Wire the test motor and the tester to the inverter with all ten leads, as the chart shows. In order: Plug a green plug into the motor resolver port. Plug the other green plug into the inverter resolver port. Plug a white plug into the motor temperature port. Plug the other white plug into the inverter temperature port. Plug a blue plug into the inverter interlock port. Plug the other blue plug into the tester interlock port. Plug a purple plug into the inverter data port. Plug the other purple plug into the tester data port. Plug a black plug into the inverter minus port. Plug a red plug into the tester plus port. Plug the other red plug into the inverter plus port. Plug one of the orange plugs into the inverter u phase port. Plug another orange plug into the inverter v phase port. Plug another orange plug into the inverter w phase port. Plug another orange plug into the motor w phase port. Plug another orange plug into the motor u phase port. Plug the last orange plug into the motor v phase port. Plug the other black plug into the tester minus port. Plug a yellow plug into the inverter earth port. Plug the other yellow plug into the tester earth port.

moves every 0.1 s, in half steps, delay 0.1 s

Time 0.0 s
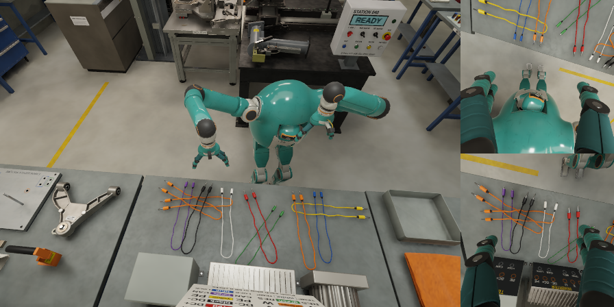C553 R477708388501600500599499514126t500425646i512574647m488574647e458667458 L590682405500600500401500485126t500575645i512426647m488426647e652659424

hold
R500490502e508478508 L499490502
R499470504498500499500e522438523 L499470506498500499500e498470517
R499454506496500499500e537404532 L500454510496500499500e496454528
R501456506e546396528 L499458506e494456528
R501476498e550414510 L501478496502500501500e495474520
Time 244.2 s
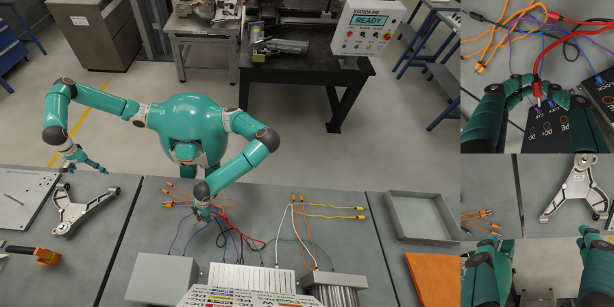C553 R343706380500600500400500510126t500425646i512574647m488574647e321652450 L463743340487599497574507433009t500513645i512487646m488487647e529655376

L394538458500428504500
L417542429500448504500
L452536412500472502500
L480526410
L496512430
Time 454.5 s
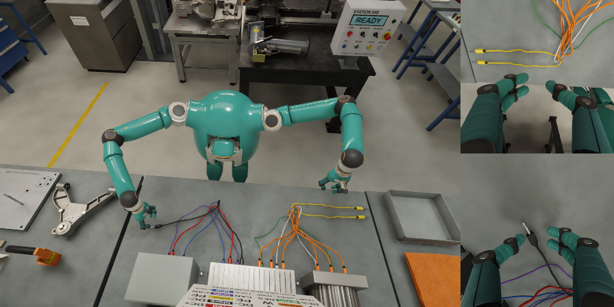C553 R399774348510599499505500600032t500474646i512522646m488523646e364695415 L610724364501600500400501509026t500522645i512478647m488479646e626667437

R504500498502398500500t500506498i500496499m500497499
R504500496500398500500t500514496i500491497m500492498
R506500495500398498500t500499500i500500501m500500501
R504500498500398500500t500504499i500497499m500495499
R504500498500398500500t500494503i500506502m500504502
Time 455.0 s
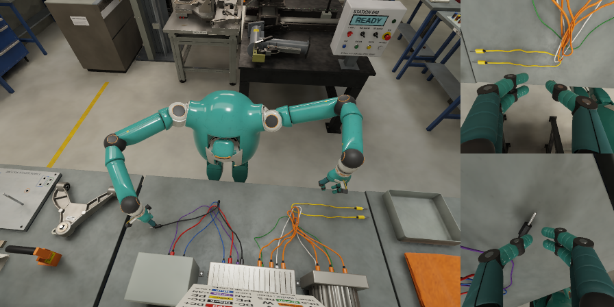C553 R401774347507599508421500561014t500484643i512515645m488516645e368697410 L610723364501600500400501509026t500522645i512478647m488479646e626667437

R504500498500398500500e511496487
R504500500500398500500m500504501
R506500499500398500500
R504502500502398500500
R504500498502398500500
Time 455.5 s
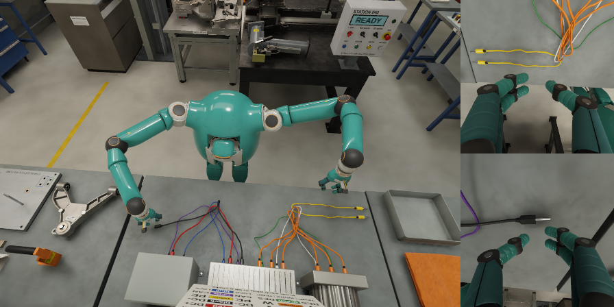C553 R401774347497599510404500470025t500479645i512520647m488520647e370697407 L610723364501600500400501509026t500522645i512478647m488479646e626667437

R504500500500398498500
R504500500500398498500
R504500500502398500500
R504500500502400500500e496490504
R508500497500412500500
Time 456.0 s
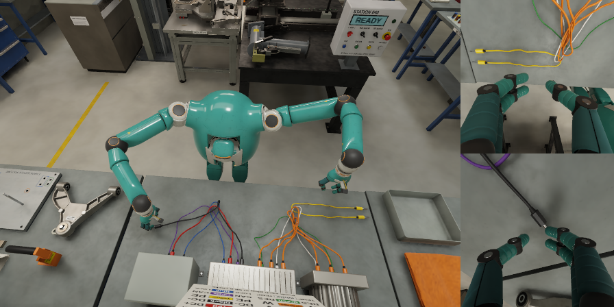C553 R403774347490599504469500405025t500478645i512520647m488520646e370697407 L610723365501600500400501509026t500522645i512478647m488479646e626667437

R514500495500430500500
R521500492500458500500
R525500488
R519500490
hold
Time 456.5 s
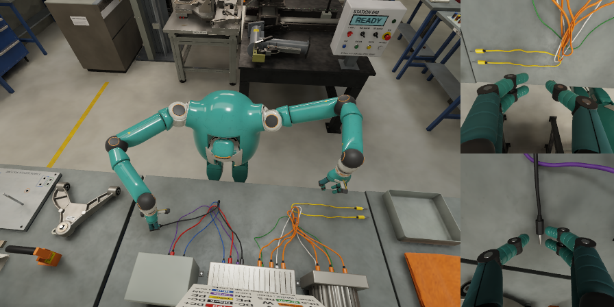C553 R407774345490599498522500402025t500478645i512520647m488520646e371696406 L610723365501600500400501509026t500522645i512478647m488479646e626667437

R502500500
hold
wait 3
R500514500
R500526500500502500500
R500534500
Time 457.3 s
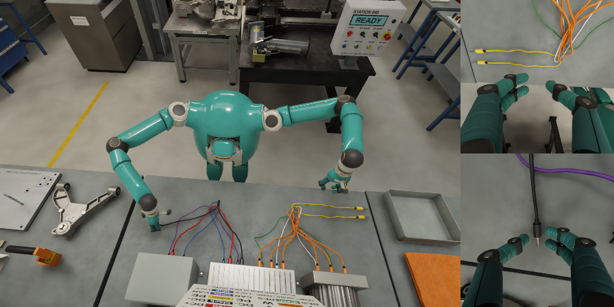C553 R408775344490599498521500402025t500478645i512520647m488520646e371697405 L610723364501600500400501509026t500522645i512478647m488479646e626667437

R500534498
R500532500
R500522500
R500510500
hold
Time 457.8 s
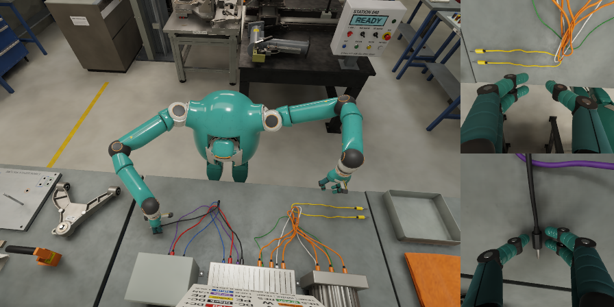C553 R408783344490599498520500402025t500478645i512520647m488520646e372701404 L610724364501600500400501509026t500522645i512478647m488479646e626667437

hold
R498504500t500505500i500495500m500495500
R498506500
Rt500505500i500495500m500495500
R500506502t500505500i500495500m500495500
Rt500505500m500495500
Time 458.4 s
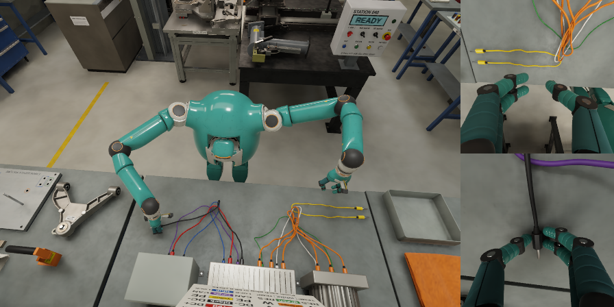C553 R408783344490599497520500402016t500483646i512517646m488516647e372702404 L610724365501600500400501509026t500522645i512478647m488479646e626667437

Rt500500499i500496501m500500499
R498504504t500506497i500497499m500496498
R498500504t500515493i500491496m500489495
R498498502t500522489i500484493m500483493
R500490500t500522489i500483493m500482493
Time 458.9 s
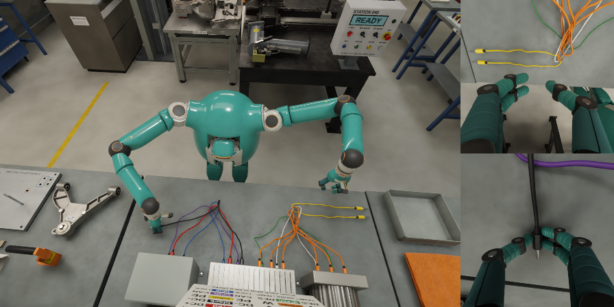C553 R408783344490599498520500402012t500485645i512515646m488514646e372702404 L610724364501600500400500509026t500522645i512478647m488479646e626667437

R500472500500502500500
R500456502
R502446502t500521490i500483493
R502440504
R504436504500502500500t500516493i500487495m500487495
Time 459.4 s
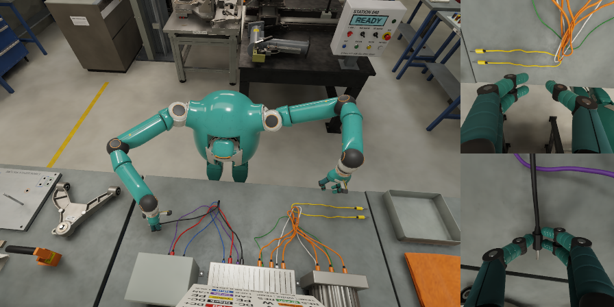C553 R408775344490599498520500402011t500486644i512514646m488514646e371697405 L610723364501600500400501509026t500522645i512478647m488479646e626667437

R508436501500510500500t500514494i500488495
R512442501502534500500
R512450501502556500500m500488495e509474491
R510466499500562500500
R506482499500562500500
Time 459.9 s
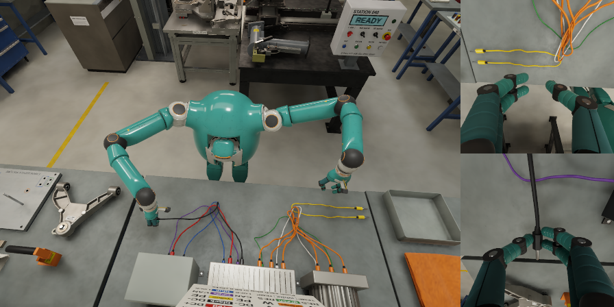C553 R410758345490599501496500400011t500486645i512514646m488514646e372690405 L610724364501600500400501509026t500522645i512478647m488479646e626667437

R504492500500560500500
R504492500500560500500
R504492500500560500500
R506492499500560500500
R506492499500560500500
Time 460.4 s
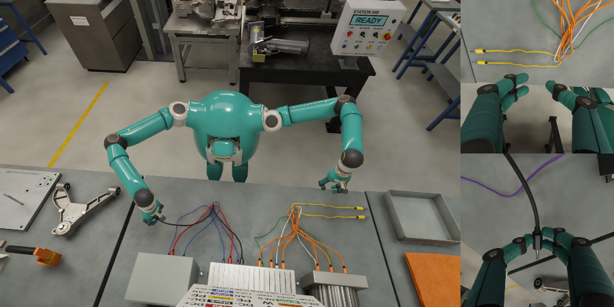C553 R412755345492599506443500418011t500486645i512514646m488514646e373689403 L610723364501600500400501509026t500522645i512478647m488479646e626667437

R504492500500560500500
R504492498500560500500
R506494497500560502500
R506494499500560502500e502490500
R506494499498562500500
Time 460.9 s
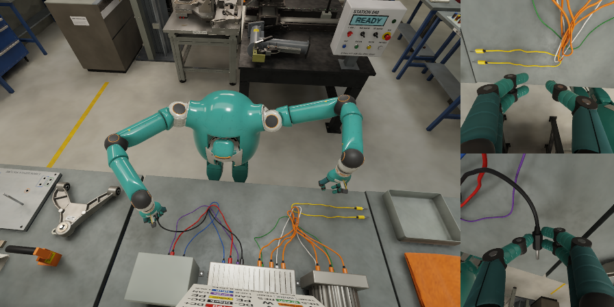C553 R413753345496599510408500462011t500486645i512514646m488514646e374689402 L610723364501600500400501509026t500522645i512478647m488479646e626667437

R506492499498562500500
R506494499500560500500
R506496499500560500500
R508496499500556500500
R506498499500536500500
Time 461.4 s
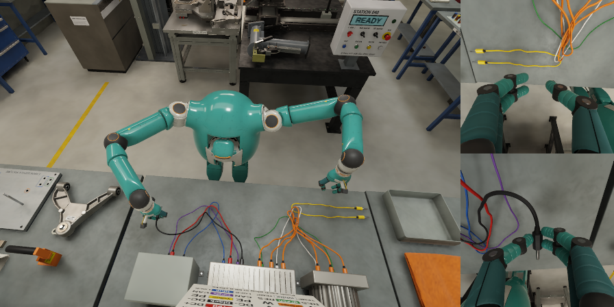C553 R415751345502599510402500518011t500486645i512514646m488514646e374687403 L610723364501600500400501509026t500522645i512478647m488479646e626667437

R502498500
hold
hold
hold
R502498498500526500500
R506496497500552500500
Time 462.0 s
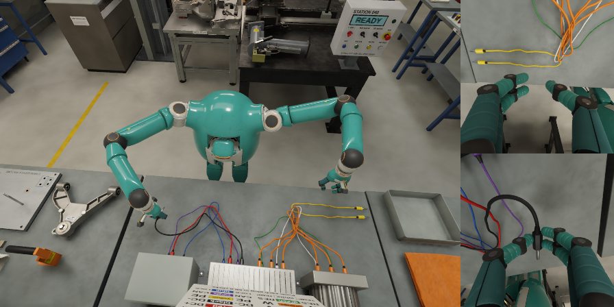C553 R416751345504599510406500533011t500486645i512514646m488514646e374687403 L610724364501600500400501509026t500522645i512478647m488479646e626667437

R508496497500560500500
R508496499500560500500
R508496497498562500500e497490506
R508498495498562500500e498488504
R508498495500560500500
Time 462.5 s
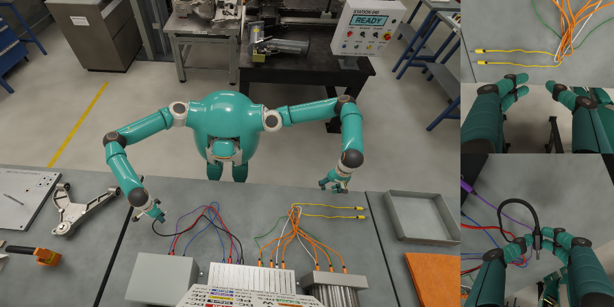C553 R418750344508599506436500577011t500486645i512514646m488514646e373686404 L610723364501600500400501509026t500522645i512478647m488479646e626667437

R506498497502560500500
R506496495500560500500
R505498493500560500500
R505500493500562500500
R505500493500562502500
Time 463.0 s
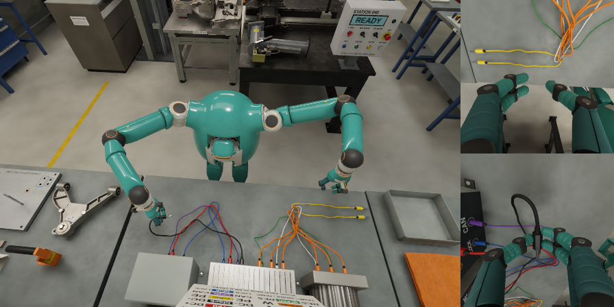C553 R420749343511599501487500599011t500486645i512514646m488514646e372685405 L610724364501600500400501509026t500522645i512478647m488479646e626667437

R505500493500560502500
R505500491500560500500
R503500492500560500500
R501502492500560500500
R503502492500562500500e504490498
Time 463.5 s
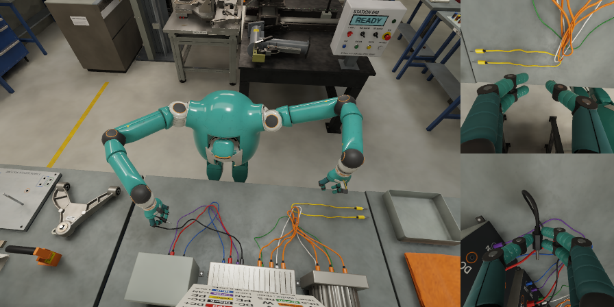C553 R421749341509599496543500590011t500486645i512514646m488514646e373684405 L610724364501600500400501509026t500522645i512478647m488479646e626667437

R503502492500562500500
R503500492500560502500t500516493i500485494m500486495
R501502492500560502500t500519492i500484493m500484494
R501502490498560500500t500521491i500482492m500483493
R499504488498560500500t500521490
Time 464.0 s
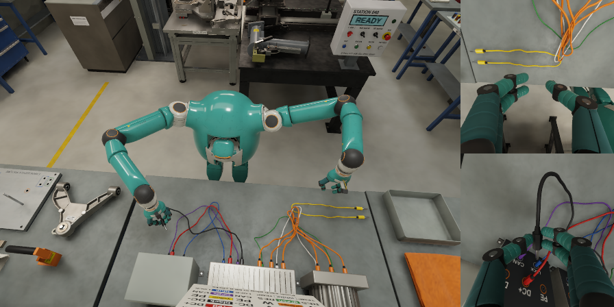C553 R421750338505600492585500552011t500486645i512514646m488513646e374682404 L610724364501600500400501509026t500522645i512478647m488479646e626667437

R499504488500560500500
R500506482500558500500
R497512448500544500500
R491520417500528500500
R491516424t500518492i500484493m500485494
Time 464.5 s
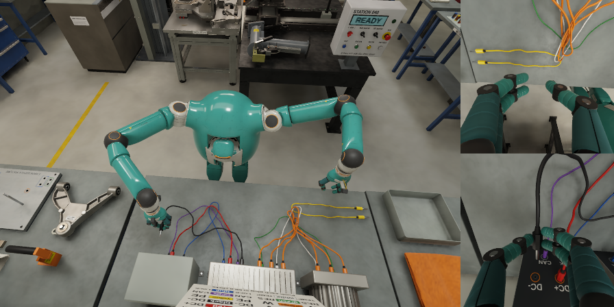C553 R421752331500599490600500503011t500486645i512514646m488513646e378683399 L610723365501600500400501509026t500522645i512478647m488479646e626667437

R496506452t500519491i500483492m500484493
R498500478498500500500t500520490i500482492m500483493
R499500492t500515493i500486494m500487495
Rt500514494i500487494m500488495
R500500498
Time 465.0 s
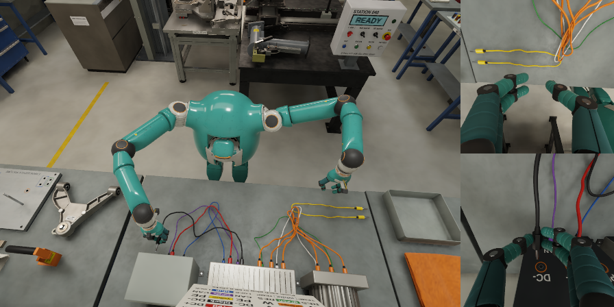C553 R420754320500599490600500497011t500486645i512514646m488513646e386687392 L610723365501600500400501509026t500522645i512478647m488479646e626667437

hold
hold
hold
R503500490
R508500479502502500500
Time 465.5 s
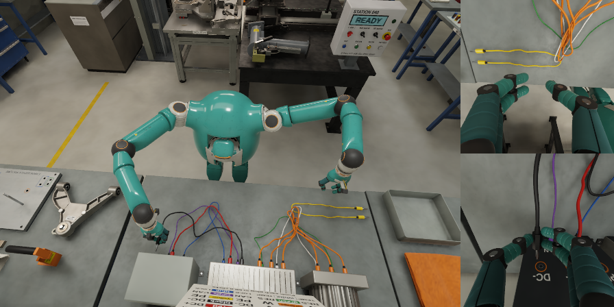C553 R420754319500599490600500497011t500486645i512514646m488513646e386687392 L610723365501600500400501509026t500522645i512478647m488479646e626667437

R510500475504502500500
R508500475502502500500
R505500484
R501500492
R499500494
